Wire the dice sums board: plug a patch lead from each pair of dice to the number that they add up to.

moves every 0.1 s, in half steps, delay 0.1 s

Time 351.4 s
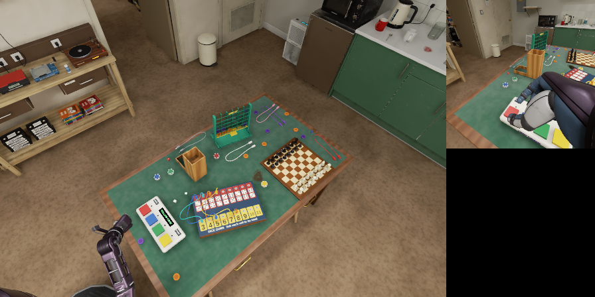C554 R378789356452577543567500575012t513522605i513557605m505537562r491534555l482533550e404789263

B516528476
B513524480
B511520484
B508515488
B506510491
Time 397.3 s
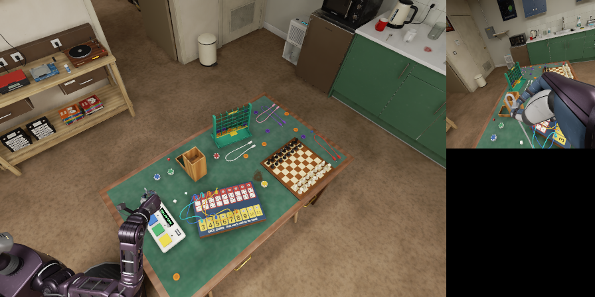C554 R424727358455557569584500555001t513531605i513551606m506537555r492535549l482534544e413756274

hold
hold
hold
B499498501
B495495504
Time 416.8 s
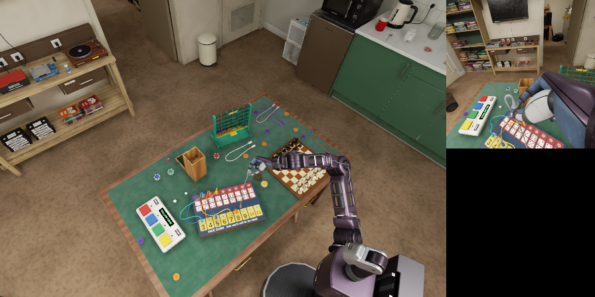C554 R530743395437568463450500586001t513530605i513550606m506537555r492535549l482534544e630745402

R494436524
R495426520e478464479
R497422513
R499422504
R499424498
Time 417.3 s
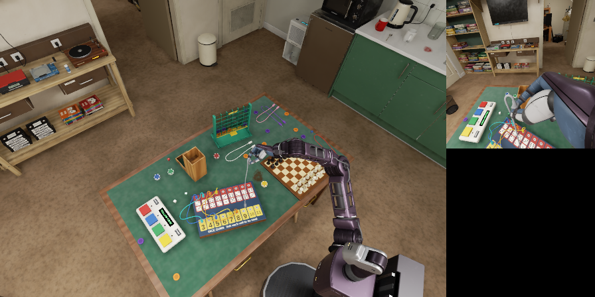C554 R529728400437568463449500586001t513530605i513550606m506537555r492535549l482534544e625738399

R503440487e486464473
R506458476e502466477
R512476466e515476486
R512490461
R512502461
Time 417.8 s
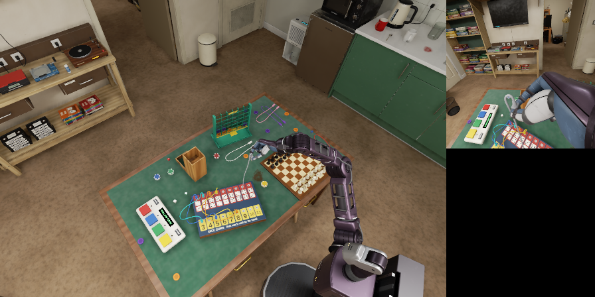C554 R530717396437568463450500586001t513530605i513550606m506537555r492535549l482534544e623730393

R511516464
R510550468
R509586473
R509604473e535542532
R509598471t501510496i501491497e531536525
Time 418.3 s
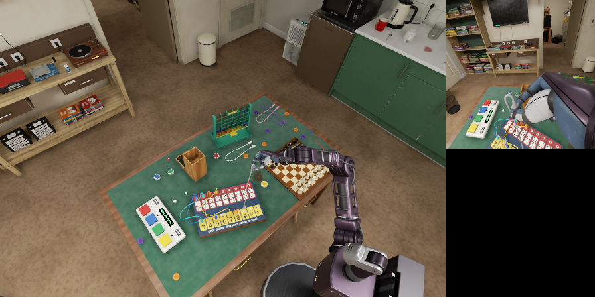C554 R532728389436568464450499587001t513530605i513550606m506537555r492535549l482534544e628734396

R509580462t502512496i502489497m500500499
R510562460t501513495i502488496r499501499
R507540465t501511496i502489496m500500498l500501499
R505524474t501509497i501490497
R500516484t501508498i501492498
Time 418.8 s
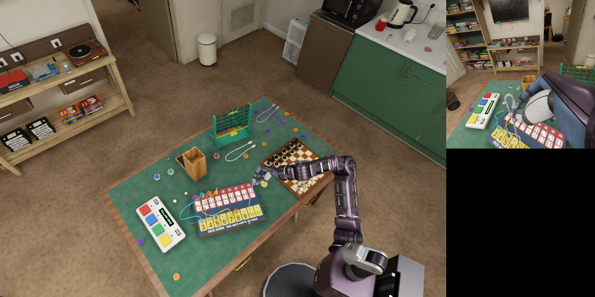C554 R534744381436568464450499587001t513531604i513550606m506537554r491536548l481535543e633740400

R497514490m500500501r500500501l501499501
R494514493
R495514495
hold
hold
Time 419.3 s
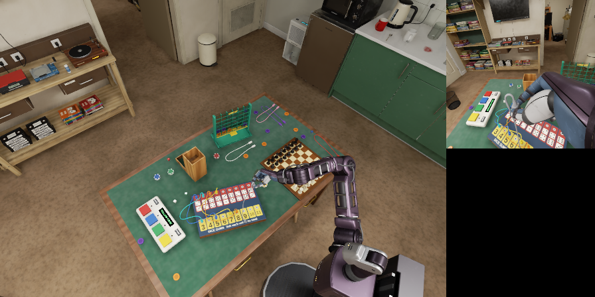C554 R534748380437568463450500586001t513531605i513551606m506537554r491536549l482534544e632741401

hold
hold
hold
R509496494
R516492490
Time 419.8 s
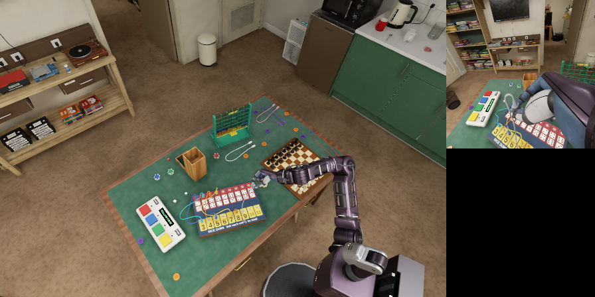C554 R534748380437568463450500586001t513531605i513551606m506537554r491536549l482534544e633741401

R518486489
R510480491
R503476495
R501472496
R505458495e501480489
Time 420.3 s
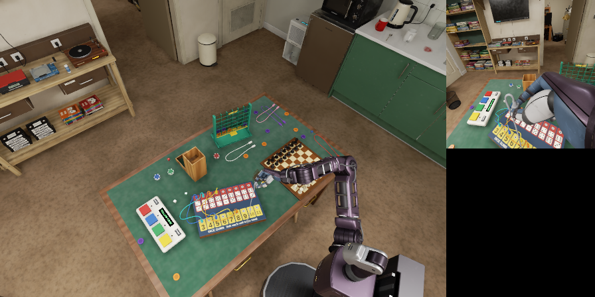C554 R536744378437568463450500586001t513531605i513551606m506537554r491536549l482534544e634740400

R507444494e502474485
R506444498
R499462504
R490500511
R487536514
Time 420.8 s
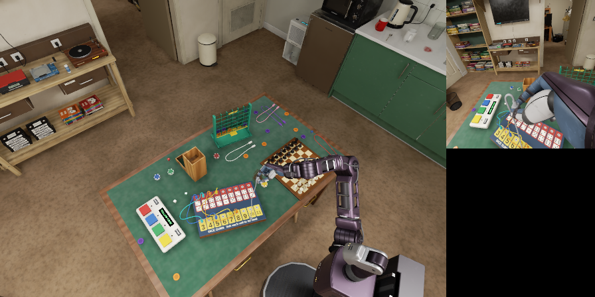C554 R537734379437568463450500586001t513531605i513551606m506537554r491536549l482534544e633735397

R490554509
R493552504
R492536500
R488524503
R484516509
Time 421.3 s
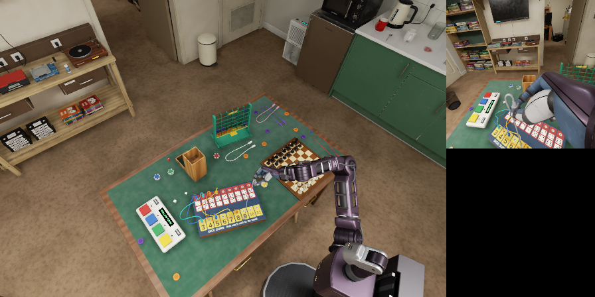C554 R535744381437568463450500586001t513531605i513551606m506537554r491536549l482534544e633740400

R481516513
R482516511
R485514506
R490508503
R496502499
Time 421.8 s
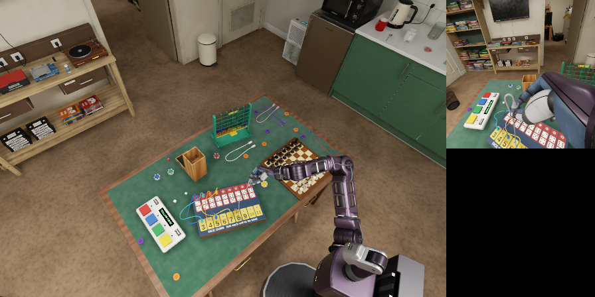C554 R531748384437568463450500586001t513531605i513551606m506537554r491536549l482534544e631742401

hold
hold
hold
hold
hold
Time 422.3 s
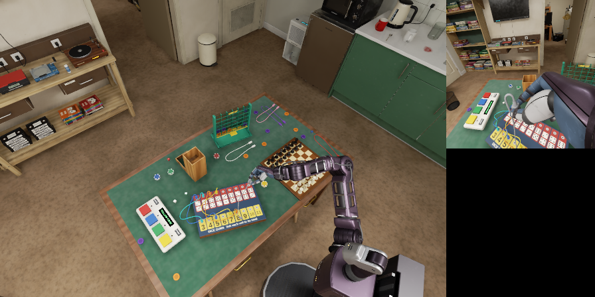C554 R531748384437568463450500586001t513531605i513551606m506537554r491536549l482534544e631742401

hold
hold
hold
hold
R475500490e481486491
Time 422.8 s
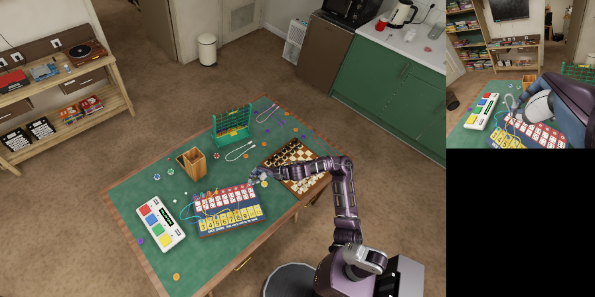C554 R531748384437568463450500586001t513531605i513551606m506537554r491536549l482534544e631742401

R445500482
R423500475
R418502472
R423504475t501509497i502489497
R427504476t501511496i502488496r500500499
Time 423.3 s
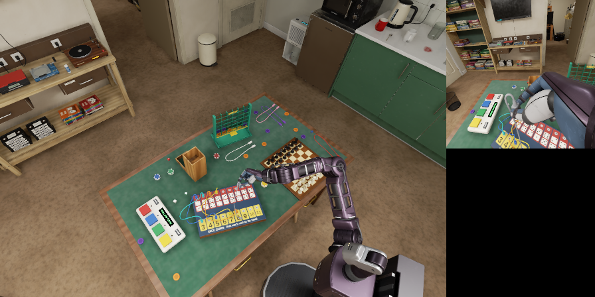C554 R517748380437568463449500586001t513531605i513551606m506537554r491536549l482534544e620738397

R432506477t501512495i502487495m500500499l500501499
R432506477t501514495i502485495e440492470
R432506477t501512496i502488496r500500499e440494469
R432504479t501514495i502486495e442498468
R434506478t502515494i503485494e439504467
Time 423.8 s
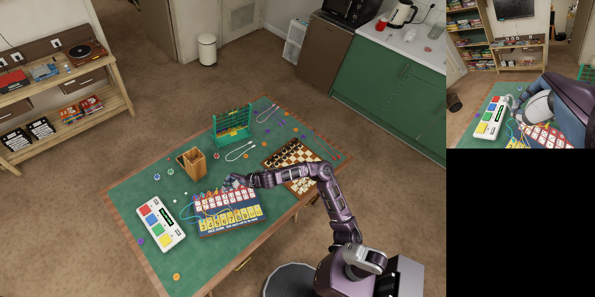C554 R500750375437568463449500586000t512531604i513550606m506537553r491536548l482535543e604736390

R434508478t502516494i503484494e441506466
R439524479e444510467
R445540482501504502500e452516476
R461564486501506502500
R474580488501508502500t502511496i501488496r500501499
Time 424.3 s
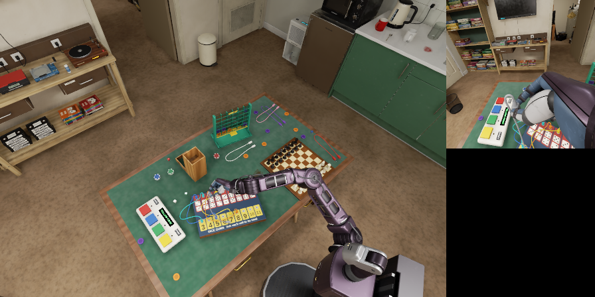C554 R485756371437568464450500587000t512531604i514550606m506537553r491536547l482535543e591738383

R484594496501510502500t501507498i500492498
R491596505501512502500t502508498m500500501r500500501e485532506
R502598524501516502500l500499501e494534516
R514594546501518502500e505536526
R528588565501520502500e514540536
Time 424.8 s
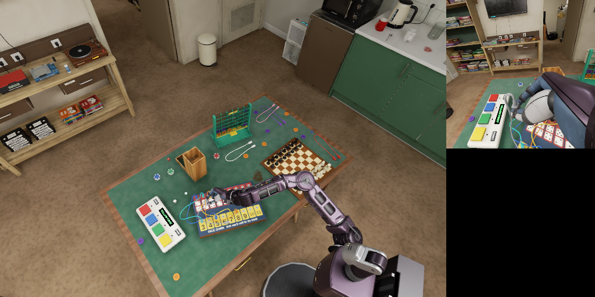C554 R482781375432567472461499592001t513531605i513551606m506537554r491536548l481534544e586747385

R534584572501520502500e522540537
R537582575501522502500e522542536
R535584576501524502500e517546531
R532588574501530502500e512562530
R529588571501534502500e502574524
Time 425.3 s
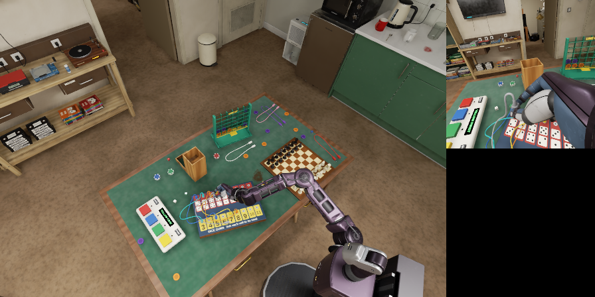C554 R489799392427566483476499597001t513531605i513551607m506537554r491536548l481534544e590755392

R525586564502540501500e498584517
R522582558503542503500e486574504
R518580553501542504500t500508497i502490497m500500501e480560493
R518578551502540506500t500510497i502488496
R517578549501534504500t500508497i502490497m500500499
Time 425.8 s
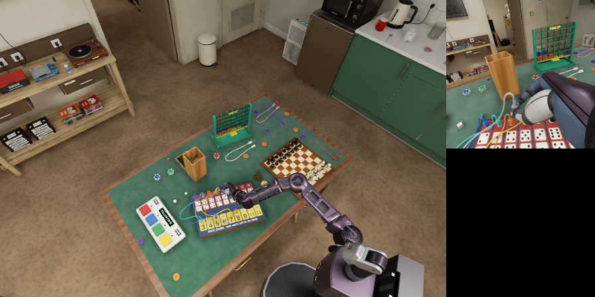C554 R495819408424565508509498600001t513531605i513551606m506537555r491536548l481534544e589772395

R517574547501526502500i501491497m500500499e494566493
R513566542501516502500e503566497
R513558534i501492497m500500501l501500500e508562500
R512552530e508552500
R512550528e512550499
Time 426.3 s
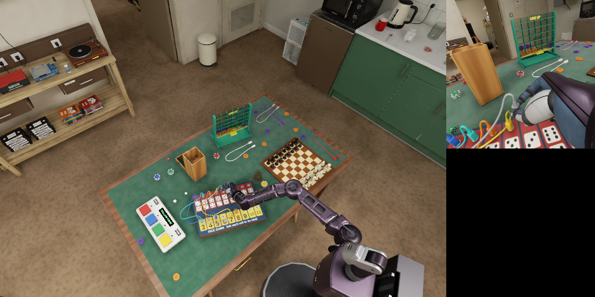C554 R498836419425563520524498597001t513530604i513550606m506537554r491536548l482534544e588787394

R512548528e514550498
R511544524e514544496
R509528516e503530497
R503510505
hold
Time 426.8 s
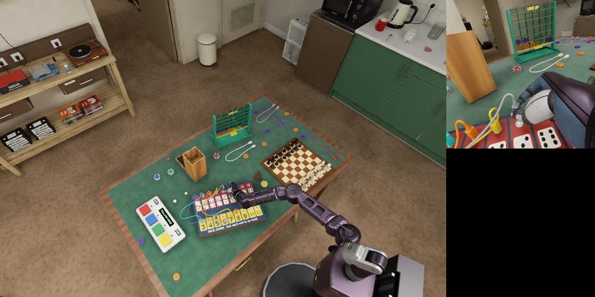C554 R500846425425563520524498597001t513531604i513551606m506537555r491536548l482534544e590797393

hold
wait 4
R498506494
R498514492499500498500
R498516492e500520492
R498512494e502520493
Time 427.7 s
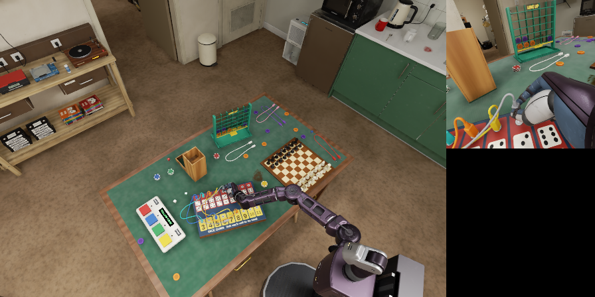C554 R500848425426564520524498597001t513531604i513551606m506537555r491536548l482534544e590798392

R499510498e502520493
R501508498e501514496
R501506498e501510498
R501504498i501491498e499508498
Rt501510497i502489497
